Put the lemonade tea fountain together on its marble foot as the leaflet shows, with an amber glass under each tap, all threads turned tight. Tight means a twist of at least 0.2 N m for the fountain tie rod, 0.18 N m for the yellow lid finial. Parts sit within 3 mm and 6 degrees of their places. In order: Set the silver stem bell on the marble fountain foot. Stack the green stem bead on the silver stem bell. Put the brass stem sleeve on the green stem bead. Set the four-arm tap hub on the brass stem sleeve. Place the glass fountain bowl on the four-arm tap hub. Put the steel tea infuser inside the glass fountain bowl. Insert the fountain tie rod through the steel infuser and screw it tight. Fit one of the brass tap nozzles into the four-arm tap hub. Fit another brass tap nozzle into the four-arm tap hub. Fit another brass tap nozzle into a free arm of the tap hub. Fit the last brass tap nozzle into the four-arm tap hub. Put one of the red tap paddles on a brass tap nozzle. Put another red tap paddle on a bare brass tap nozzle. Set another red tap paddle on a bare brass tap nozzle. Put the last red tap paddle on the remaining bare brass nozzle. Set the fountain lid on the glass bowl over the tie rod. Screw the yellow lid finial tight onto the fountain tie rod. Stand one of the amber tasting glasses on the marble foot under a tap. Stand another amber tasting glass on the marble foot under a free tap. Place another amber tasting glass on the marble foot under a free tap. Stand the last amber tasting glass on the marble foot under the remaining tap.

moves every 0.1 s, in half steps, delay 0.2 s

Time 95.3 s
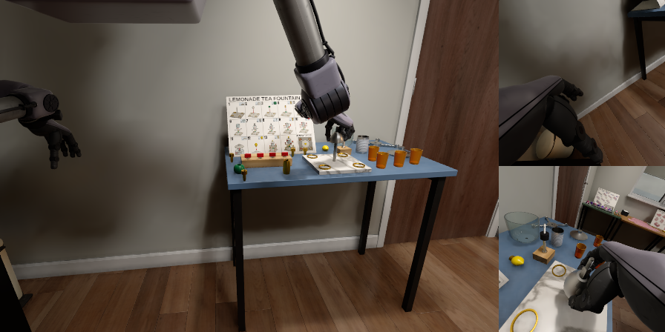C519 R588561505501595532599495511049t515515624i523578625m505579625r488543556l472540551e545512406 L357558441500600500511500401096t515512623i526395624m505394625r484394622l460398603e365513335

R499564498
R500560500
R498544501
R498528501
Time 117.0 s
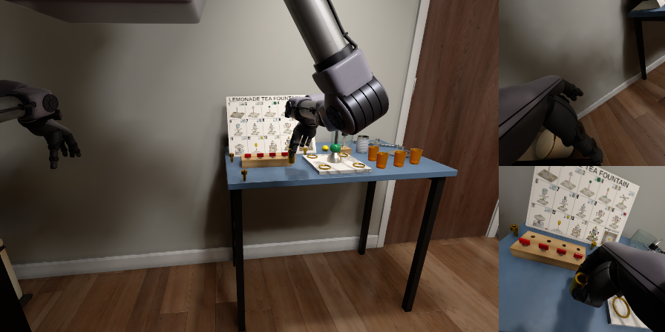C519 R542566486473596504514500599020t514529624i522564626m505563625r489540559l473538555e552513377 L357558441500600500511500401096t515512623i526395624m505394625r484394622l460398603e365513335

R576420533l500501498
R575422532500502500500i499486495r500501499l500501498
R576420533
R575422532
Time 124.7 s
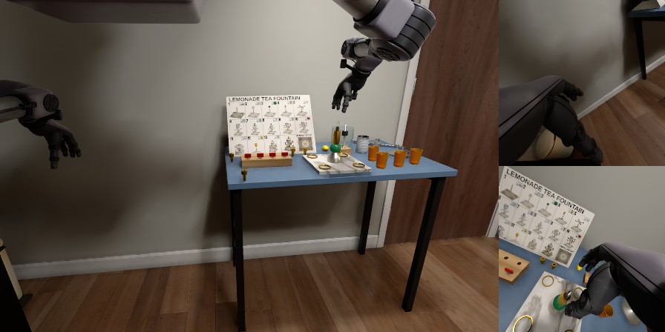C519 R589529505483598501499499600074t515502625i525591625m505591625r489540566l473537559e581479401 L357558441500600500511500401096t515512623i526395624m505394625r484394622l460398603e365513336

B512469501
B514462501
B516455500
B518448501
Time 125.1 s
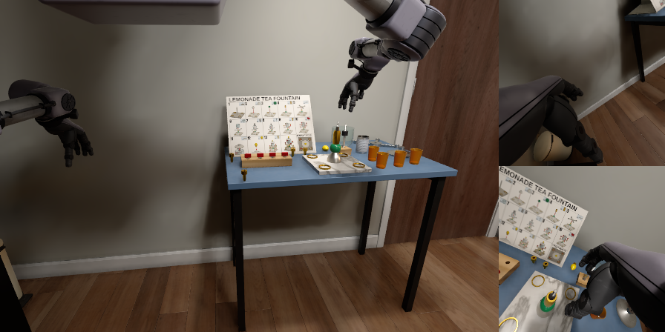C519 R599529510483598501499499600074t515502625i525591625m505591625r489540566l473537559e589479405 L367558446500600500512500401096t515512623i526395624m505394625r484394622l460398603e374513339

B520443501
B522440501
B523436501
B524433502
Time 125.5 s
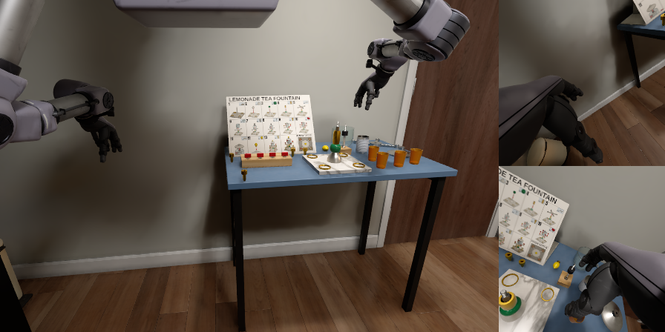C519 R619529521483598501499499600074t515502625i525591625m505591625r489540566l473537559e609479415 L388558456500600500512500401096t515512623i526395624m505394625r484394622l460398603e393513349

B524432502
B525431501
B525431501
B524433501
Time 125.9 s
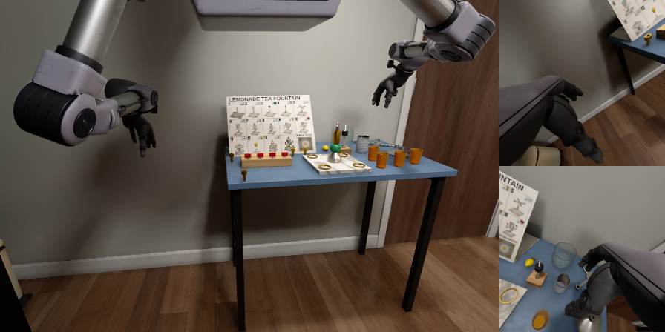C519 R645529535483598501498499600074t515502625i525591625m505591625r489540566l473537559e635479429 L414558469500600500512500401096t515512623i526395624m505394625r484394622l460398603e420513362

B523435501
B522438501
B521442501
B519447501
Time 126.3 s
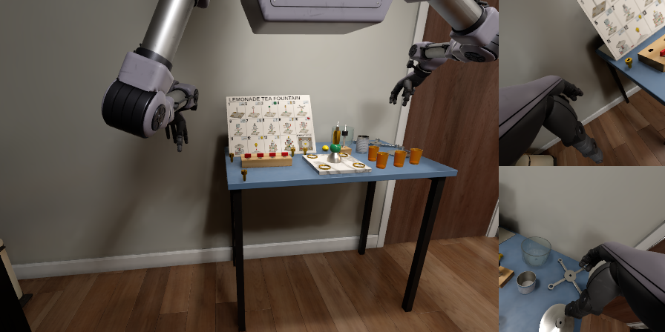C519 R675529551483598501498499600074t515502625i525591625m505591625r489540566l473537559e668479446 L444558483500600500513500401096t515512623i526395624m505394625r484394622l460398603e453513378

B517452501
B515458501
B513464501
B510473501
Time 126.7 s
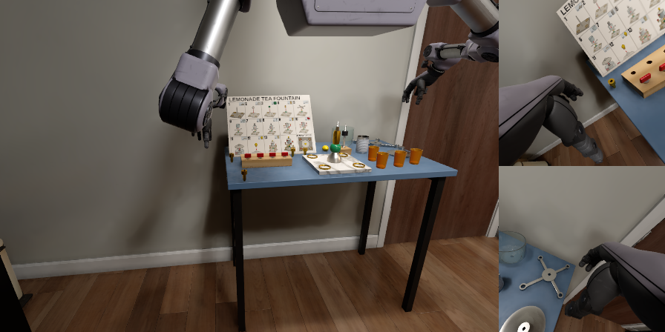C519 R692529560483598501497499600074t515502625i525591625m505591625r489540566l473537559e684479454 L462558492500600500513500401096t515512623i526395624m505394625r484394622l460398603e469513386

B507480501
B504488500
hold
hold
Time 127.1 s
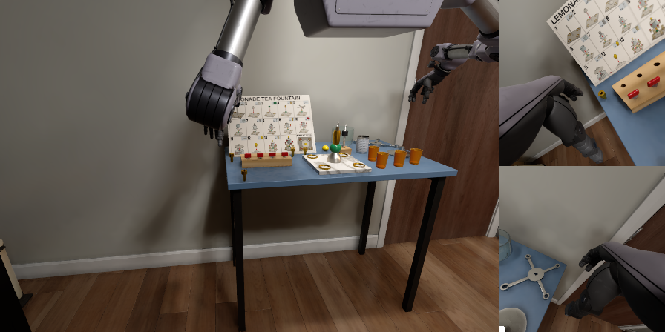C519 R702529566483598501497499600074t515502625i525591625m505591625r489540566l473537559e695479461 L472558497500600500513500401096t515512623i526395624m505394625r484394622l460398603e481513392

hold
hold
hold
R487516506500498497500
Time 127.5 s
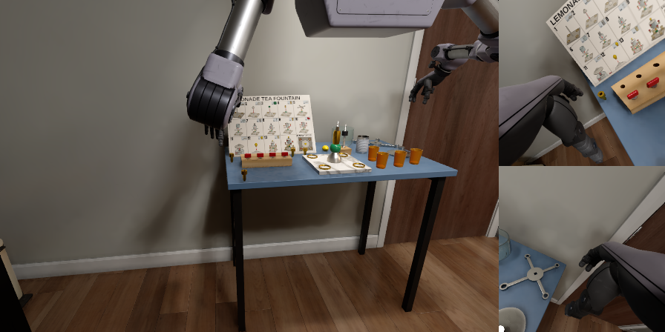C519 R702529565483598501497499600074t515502625i525591625m505591625r489540566l473537559e696479461 L472558497500600500513500401096t515512623i526395624m505394625r484394622l460398603e482513392

R472534513500494497500
R454558522501492494500
R445574527501490492500
R434584530501488489500
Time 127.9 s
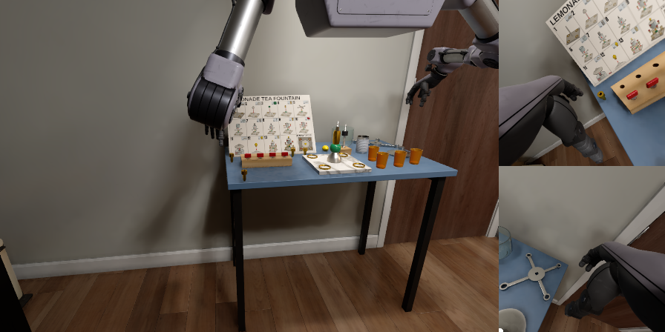C519 R698535568485599500494499600074t515502625i525591625m505591625r489540566l473537559e691487464 L472558497500600500513500401096t515512623i526395624m505394625r484394622l460398603e482513392

R434584530501486489500
R436584532501486489500
R436584532501488489500
R436582532501488489500
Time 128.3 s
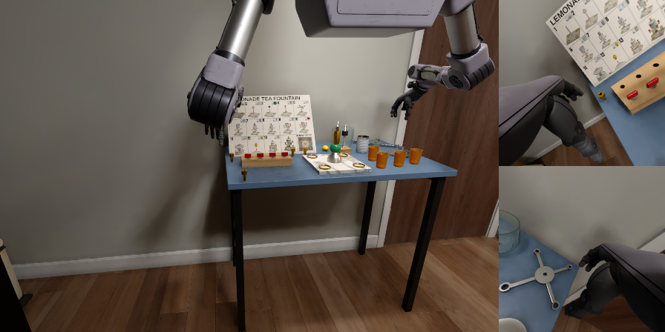C519 R685553574492600500484499599074t515502625i525591625m505591625r489540566l473537559e674501473 L472558497500600500513500401096t515512623i526395624m505394625r484394622l460398603e482513392

R439578529502488490500
R454558522502490493500
R472538513501494494500
R485520507
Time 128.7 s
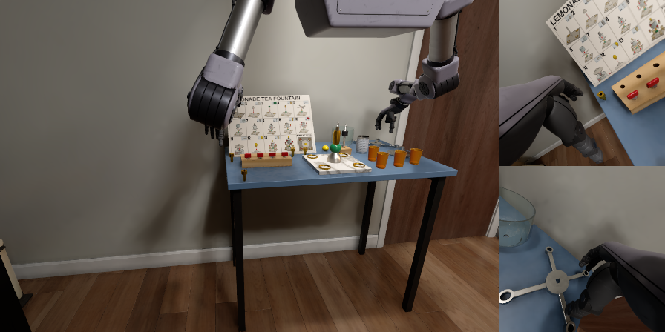C519 R674568580498600500477499597074t515502625i525591625m505591625r489540566l473537559e661506480 L472558498500600500513500401096t515512623i526395624m505394625r484394622l460398603e482513392

hold
hold
R502500499
hold
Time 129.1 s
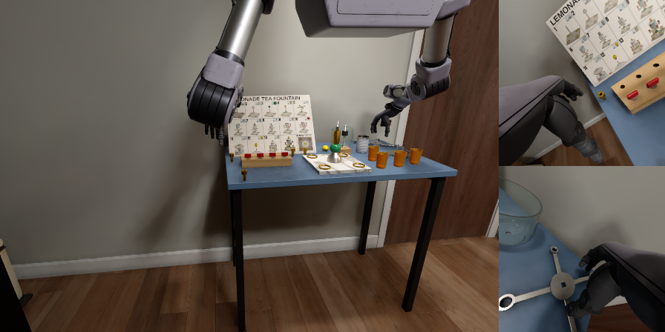C519 R671571581500600500475500597074t515502625i525591625m505591625r489540566l473537559e656507483 L472558497500600500513500401096t515512623i526395624m505394625r484394622l460398603e482513392

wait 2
R494510499
R489524499
R482542500
R483552498
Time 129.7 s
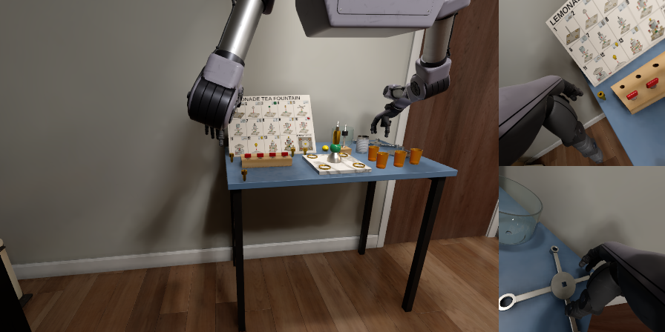C519 R670574581500600500475500597074t515502625i525591625m505591625r489540566l473537559e655507483 L472558497500600500513500401096t515512623i526395624m505394625r484394622l460398603e482513392

R486552499
R494542499
R498524501
R500508500
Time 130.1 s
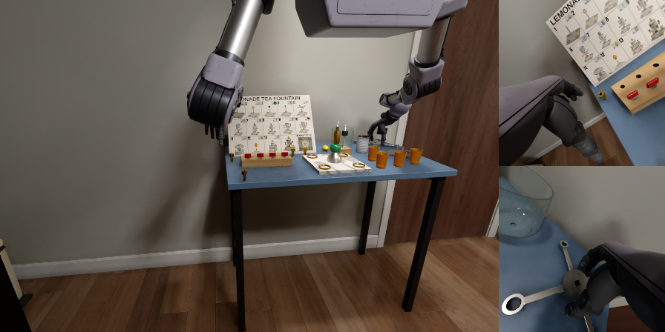C519 R667583581500600500475500597074t515502625i525591625m505591625r489540566l473537559e651507486 L472558497500600500513500401096t515512623i526395624m505394625r484394622l460398603e482513392

hold
hold
Ri500498500m500498500
Rt500503500i500495500m500495500
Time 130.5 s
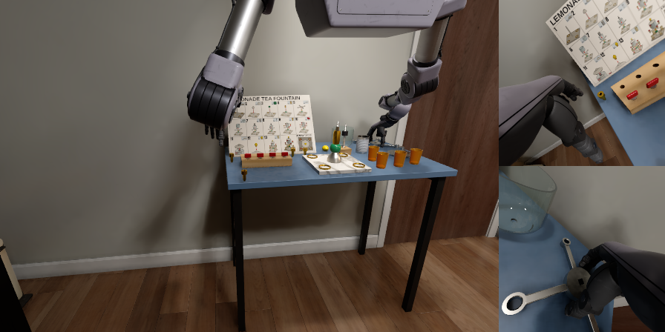C519 R667585581500600500475500597074t515502625i525591625m505591625r489540566l473537559e650506488 L472558497500600500513500401096t515512623i526395624m505394625r484394622l460398603e482513392

hold
Rt500503500i500495500m500495500
Rt500503500i500495500m500495500
Rt500503500i500495500m500495500
Rt500503500i500495500m500495500
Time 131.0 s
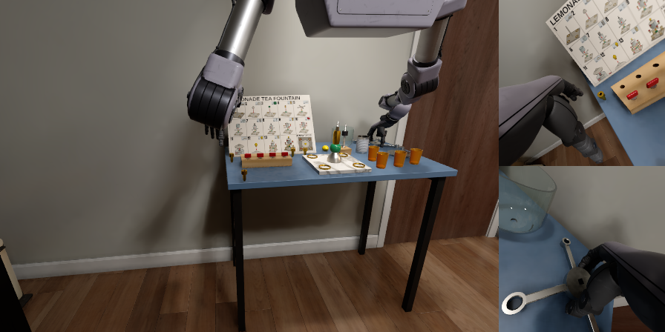C519 R667585581500600500475500597066t515505625i524586625m505586625r489540566l473537559e650506488 L472558497500600500513500401096t515512623i526395624m505394625r484394622l460398603e482513392

Rt500503500i500499500m500495500
Rt500504500i500501500m500495500
Rm500499500
Rt500504500
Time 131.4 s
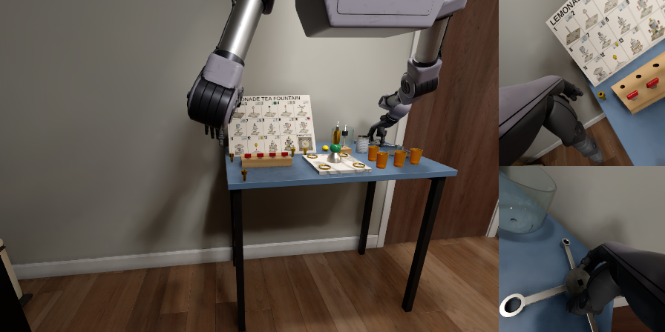C519 R667585581500600500475500597058t515508625i524581625m505581626r489540566l473537559e650506488 L472558497500600500513500401096t515512623i526395624m505394625r484394622l460398603e482513392

Rt500509500i500494500m500494499r500500499l500500499
Rt501520498i499489499m500488497r500500497l500500498
Rt502528495i499485498m500484495l500500497
R500496500r500500497
R500478500500498500500t502529494i499485498m500483496r500500497l500500498
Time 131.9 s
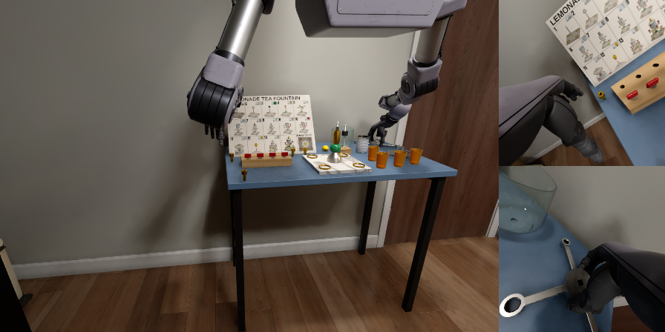C519 R667585581500600500475500597054t515511625i524580625m505580626r489540565l473537559e650506487 L472558497500600500513500401096t515512623i526395624m505394625r484394622l460398603e482513392

R502456496500496500500t502529494l500500498
R506436479500486500500i499486498r500500497l500500498
R508424460500476500500r500501497l500500498
R511416444500468500500
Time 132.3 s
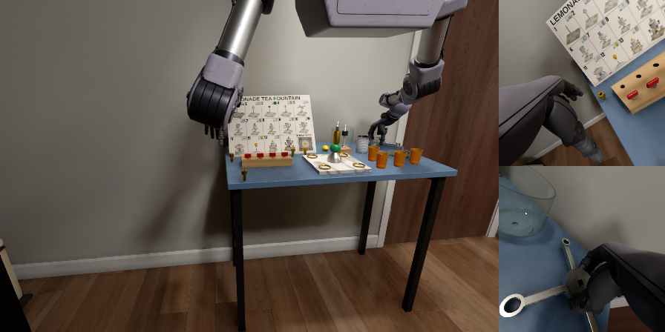C519 R667581581500600500474500597052t515512625i523579625m505579625r489540561l473537556e651507485 L472558497500600500513500401096t515512623i526395624m505394625r484394622l460398603e482513392

R511412437500462500500r500501498l500501498
R511412434498460501500
R510410433498460501500m500483495r500501498l500501498
R511410434500460503500
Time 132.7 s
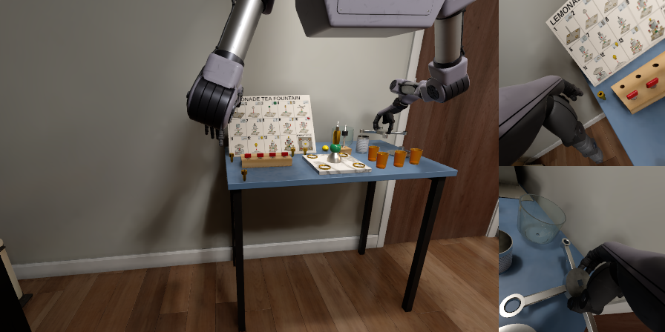C519 R669564570501600501455500589052t515512624i523579625m505579626r488541558l473538554e666508471 L472558497500600500513500401096t515512623i526395624m505394625r484394622l460398603e481513392

R511412434500460503500
R510410433498460501500r500501499l500501499
R507412432498460501500
R497424440498460501500
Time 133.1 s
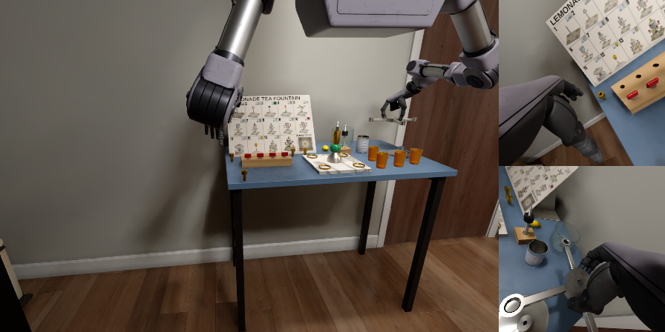C519 R671546556501600501431500573052t515512624i523579625m505579626r488542556l473539552e686495459 L472558497500600500513500401096t515512623i526395624m505394625r484394622l460398603e481513392

R486434445498460501500
R468448449497460503500
R455460454497460503500
R439474460500460503500
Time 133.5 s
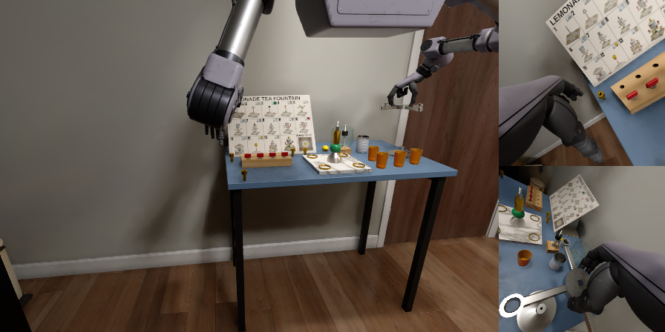C519 R670530543501600501413501550052t515512624i523579625m505579626r488543555l472539551e703467454 L472558497500600500513500401096t515512623i526395624m505394625r484394622l460398603e481513392

R427488464500462503500
R414502467498462501500
R400510473498460501500
R397514478500462500500
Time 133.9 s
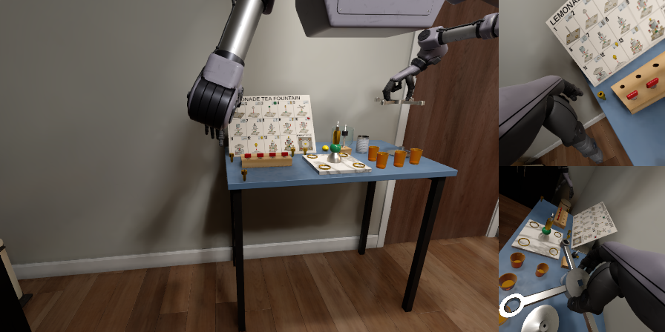C519 R658525534500600500403500524052t515512624i523579625m505579626r488543555l472539551e704462455 L472558497500600500513500401096t515512623i526395624m505394625r484394622l460398603e482513392

R401514480500464500500
R422512484500472500500
R447508489500480500500
R475502495
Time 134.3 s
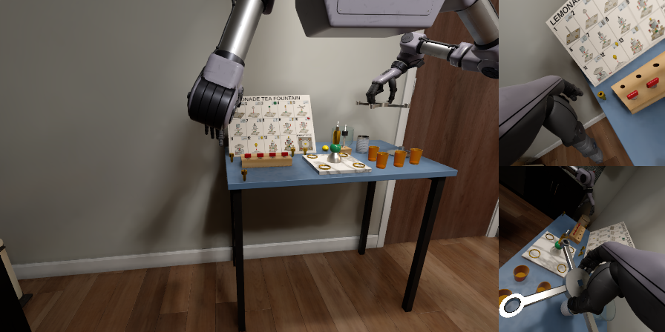C519 R638528529500600500400500496052t515512624i523579625m505579626r488543555l472539551e687493458 L472558497500600500513500401096t515512623i526395624m505394625r484394622l460398603e482513392

hold
hold
hold
B500501500
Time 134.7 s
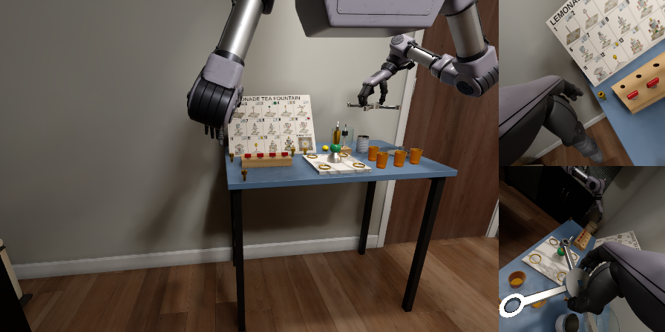C519 R630529527500600500401500488052t515512624i523579625m505579626r488543555l472539551e677503460 L472558497500600500513500401096t515512623i526395624m505394625r484394622l460398603e482513392

B497508500
B493520501
B489534501
B485546501
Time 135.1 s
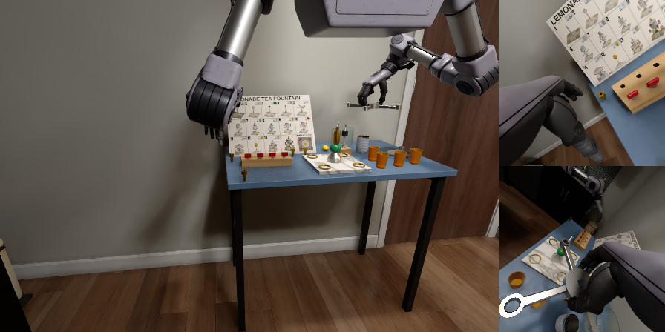C519 R629529527500600500401500488052t515512624i523579625m505579626r488543555l472539551e677503460 L471558497500600500513500401096t515512623i526395624m505394625r484394622l460398603e481513392

B482554501
B480558502
B480559502
B482555501
